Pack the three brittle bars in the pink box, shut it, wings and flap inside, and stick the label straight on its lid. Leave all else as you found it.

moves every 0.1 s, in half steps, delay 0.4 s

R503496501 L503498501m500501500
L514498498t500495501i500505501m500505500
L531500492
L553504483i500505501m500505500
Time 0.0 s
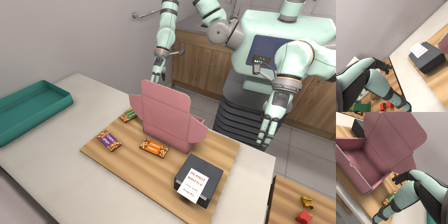C542 R492607416500600500459500409081t513490603i518589604m503590605e515505480 L567589333500600500541500591081t513510603i518411604m503410605e648549329

L577508473t500495500i500505500m500505500
L592510466t500495501i500503501m500501500
L598512464t500481501i500511501m500506500e603522500
L598512466t500496501i500502500m500502500e604524508
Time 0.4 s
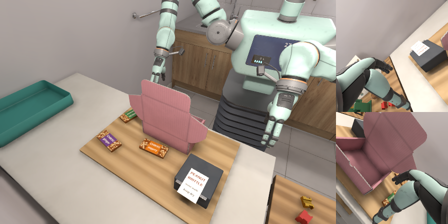C542 R492607416501600500459500409081t513490603i518589604m503590605e515505480 L572589332500600500541500591078t513506604i518416605m503415605e651550328

L598512466t500484500i500510500m500506500
L596512465t500508499i500495499m500499500
L592512466m500499500
L575508473
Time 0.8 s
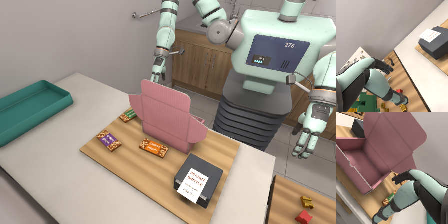C542 R492607416500600500459500409081t513490603i518589604m503590605e515505480 L589592325500600500541500591068t513499605i518421606m503418605e671553327

L555504482
L532502489
L513500496
hold
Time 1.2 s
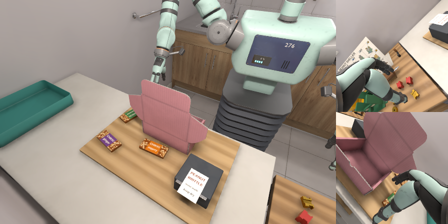C542 R492607416500600500459500409081t513490603i518589604m503590605e515505480 L612595316500600500541500591065t513498605i518421606m504420605e694556333

hold
hold
hold
hold
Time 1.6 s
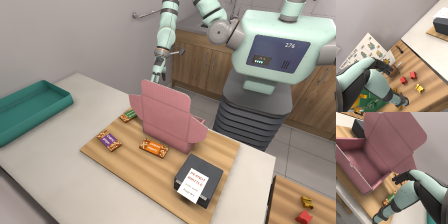C542 R492607416500600500459500409081t513490603i518589604m503590605e515505480 L618596314500600500541500591069t513501605i518420605m504420605e702556337

L503496503
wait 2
L501496502
B499496499
B496487496
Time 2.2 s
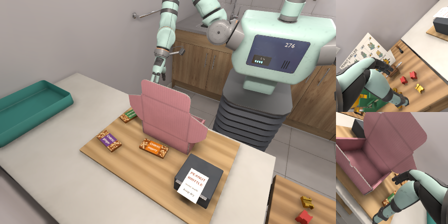C542 R492607416500600500459500409081t513490603i518589604m503590605e515505480 L618596314500600500541500591069t513501605i518420605m504420605e702556337

B493475492
B490464489
B487454486
B484447484
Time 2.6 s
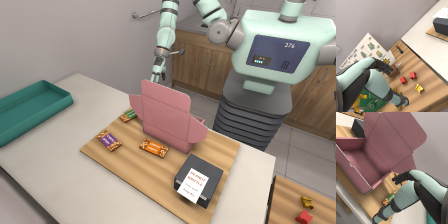C542 R492607416500600500459500409081t513490603i518589604m503590605e515505480 L617596314500600500541500591069t513501605i518420605m504420605e702556337

B483442482
B483441481
L504498501 B483443482
B484446484
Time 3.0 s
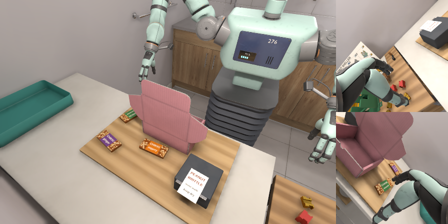C542 R477607433500600500456500410081t513490603i518589604m503590605e504505494 L598596326500600500544500590069t513501605i518420605m504420605e686555344

B486452486
B489462488
B492473491
B496485495
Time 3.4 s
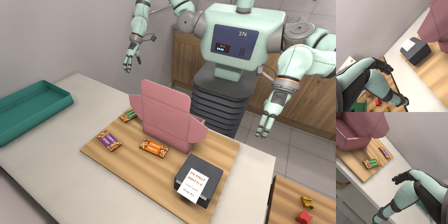C542 R458607456501600500451500413081t513490603i518589604m503590605e487505517 L574596344500600500549500587069t513501605i518420605m504420605e661555358

hold
hold
hold
hold
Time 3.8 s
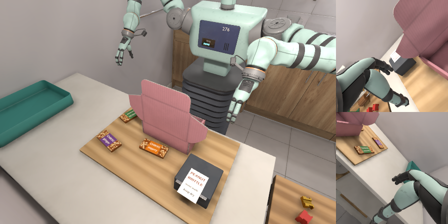C542 R444607475501600500448500415081t513490603i518589604m503590605e477505534 L556595359501600500552500585069t513501605i518420605m504420605e645556369

hold
hold
hold
hold
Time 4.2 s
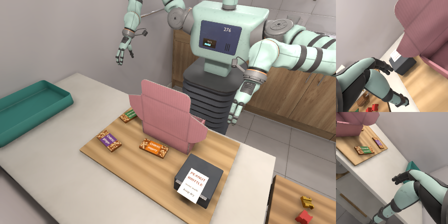C542 R445607474500600500448500415081t513490603i518589604m503590605e476505535 L557596357500600500552500585069t513501605i518420605m504420605e643556369

hold
R502496499
R494498496499498503500
R480500483496496508500
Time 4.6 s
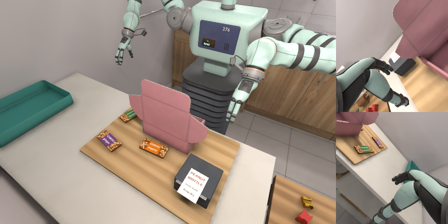C542 R444607475501600500448500415081t513490603i518589604m503590605e476505535 L556596358500600500552500585069t513501605i518420605m504420605e643556369

R463502470492496515500e463534510
R448506458492494521500e450552514
R439510448494494525500e439566512
R433514442496496527500e431580508
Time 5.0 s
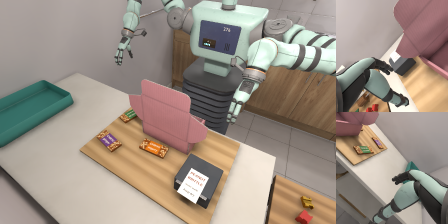C542 R444607474500600500448500414081t513490603i518589604m503590605e475506535 L556596358500600500552500585069t513501605i518420605m504420605e643556369

R431520438502500525500e427598503
R438532438509500520500e429614494
R450544438514498512500
R471556438522494503500
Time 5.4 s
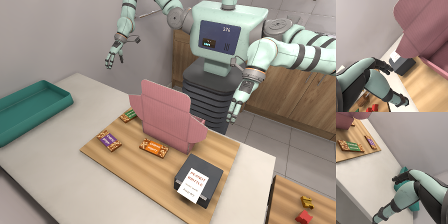C542 R431609463483598494454487412081t513490603i518589604m503590605e465516537 L556596358500600500552500585069t513501605i518420605m504420605e643556369

R499558433529482493500e452638455
R528548419529466486500e464634440
R558536407525448481500e476628421
R582524402522434476500e489618409
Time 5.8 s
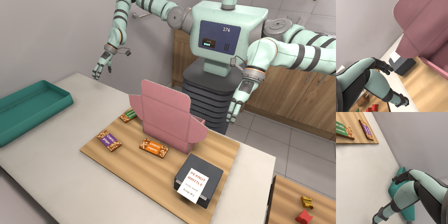C542 R417618450472596502456490411081t513490603i518589604m503590605e450539535 L556596358500600500552500585069t513501605i518420605m504420605e643556369

R597510403512424473500e501600405
R606500411502420474500e510584408
R603490422494424477500e518568412
R595484435489430478500e520554420
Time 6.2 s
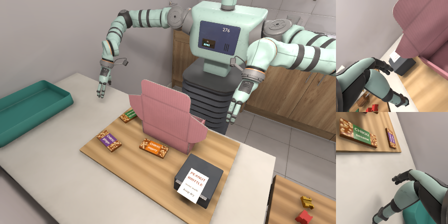C542 R426629431481597516486513402081t513490603i518589604m503590605e441569522 L556596358500600500552500585069t513501605i518420605m504420605e643556369

R579482451487442481500e521540434
R558482466487456487500e517528450
R536486480491474492500
R516494493496490495500
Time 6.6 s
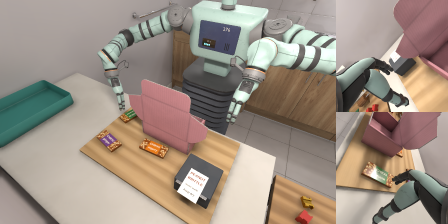C542 R448629412492599509545512412081t513490603i518589604m503590605e443587502 L556596358500600500552500585069t513501605i518420605m504420605e643555369

R504496499497498499500
R501496502
hold
hold
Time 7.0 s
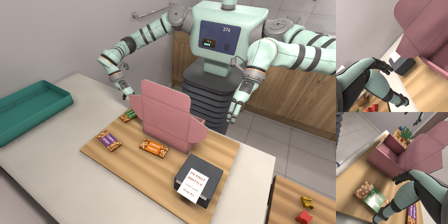C542 R459626405500600501569501428081t513490603i518589604m503590605e447593491 L556596358500600500552500585069t513501605i518420605m504420605e643555369

hold
hold
R501494504
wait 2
R501508504t500501500i500499500m500499500
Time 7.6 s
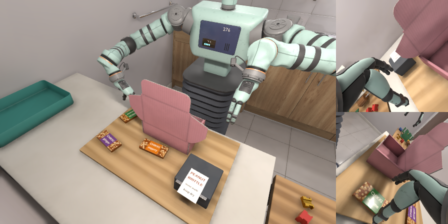C542 R459626405500600500569500428081t513490603i518589604m503590605e447594491 L556596358500600500552500585069t513501605i518420605m504420605e643555369

R501516504t500505501i500495501m500495500
R503520501t500504501i500495501
R503518501t500507501i500493501m500495500
R501510502i500495500m500495500
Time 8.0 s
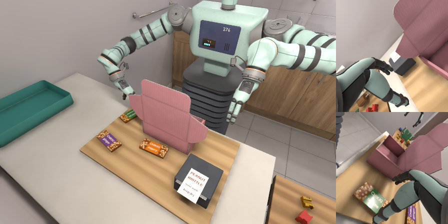C542 R459626405500600500569500428081t513490603i518589604m503590605e447593491 L556596358500600500552500585069t513501605i518420605m504420605e643555369

Rt500502500i500499500m500499500
Rt500511501i500494501m500496500
Rt500501500i500499500m500498500
R503498501t500509501i500493501m500496500
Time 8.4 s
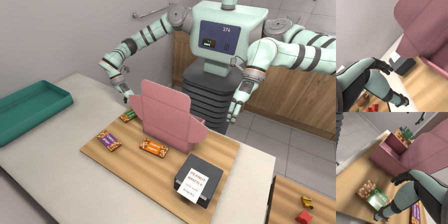C542 R460631405500600500569500428075t513496605i518582606m503584605e448596492 L556596358500600500552500585069t513501605i518420605m504420605e643555369

R503508501t500496499i500502499m500499500
R501522502
R500532500501498502500
R502536499t500501500i500498500m500497500
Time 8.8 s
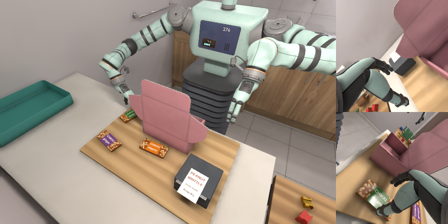C542 R459631405500600500569500428065t513502605i518578606m504581605e448596492 L556596358500600500552500585069t513501605i518420605m504420605e643555369

R502532499500498500500t500508500i500492500m500492500
R501526502t500512500i500487500m500488500
R501514502t500511500i500488500m500488500
Rt500501500i500499500m500499500
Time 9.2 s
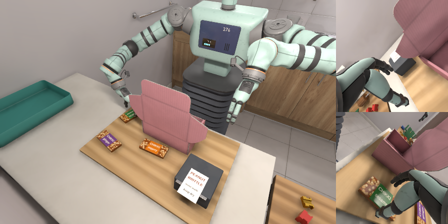C542 R459637405500600500570500429068t513499604i518579605m504580605e449598492 L556596358500600500552500585069t513501605i518420605m504420605e643555369

Rt500506500i500497500m500500499
Rt501513499i500494499m500498499
Rt501516498i500490499m500495499
hold
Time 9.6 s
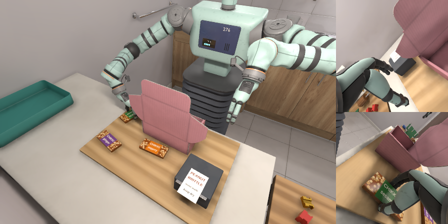C542 R459642405500600500570500429047t513508605i518568605m504568605e451601491 L556596358500600500552500585069t513501605i518420605m504420605e643555369

R503494501t501516498i499487499m500493500
hold
R501494502m500493499
R501492502i500488498
hold
R503492501
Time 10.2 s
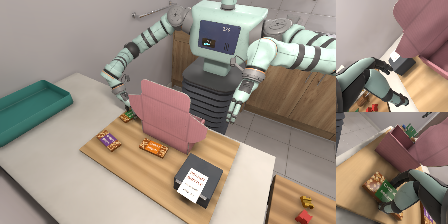C542 R459642405500600500570500429045t513511604i518568605m504569605e451601491 L556596358500600500552500585069t513501605i518420605m504420605e643555369

R501488502
R501482502
R503470501
R503462501
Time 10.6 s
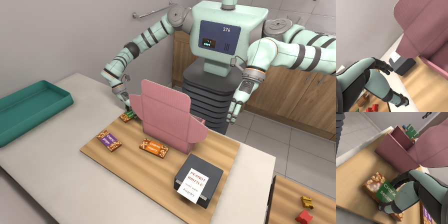C542 R459641405500600500570500429045t513510605i518567605m503568605e451601491 L556596358500600500552500585069t513501605i518420605m504420605e643555369

R501464502
R501470502
R503482501
Rt500518497m500495499
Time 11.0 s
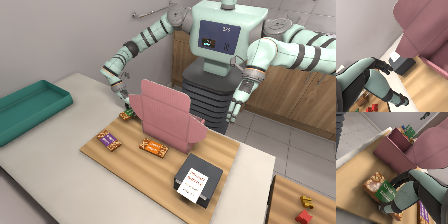C542 R459637405500600500570500429045t513510605i518567605m503568605e450599491 L556596358500600500552500585069t513501605i518420605m504420605e643555369

R501496502
hold
R503494501500502500500
R511486501500508500500
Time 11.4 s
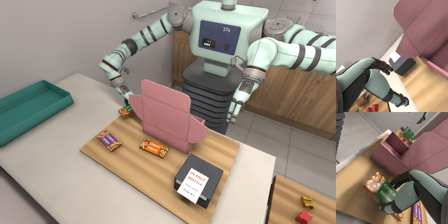C542 R459632405500600500570500429045t513510605i518567605m503568605e448596491 L556596358500600500552500585069t513501605i518420605m504420605e643555369

R522474497500518500500
R535460493500532500500
R547446489500542500500e494488500
R555438488500548500500e492482490
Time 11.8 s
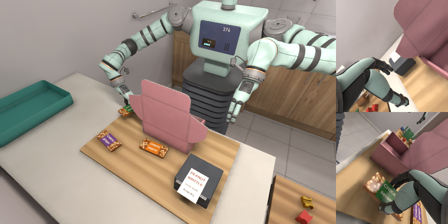C542 R460632405500600500570500429045t512510605i518567605m503568605e448596491 L556596358500600500552500585069t513501605i518420605m504420605e643555369

R559438487502552499500e493476479
R561448482502554499500
R565462474500554500500
R569480465498554501500
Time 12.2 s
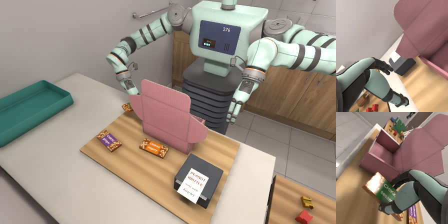C542 R465625403500600501556501417045t512510605i518567605m503568605e446594492 L556596358500600500552500585069t513501605i518420605m504420605e643555369

R572496457497554499500
R577512454497552499500
R579522451499552498500e559520403
R576526450497552499500e572522405
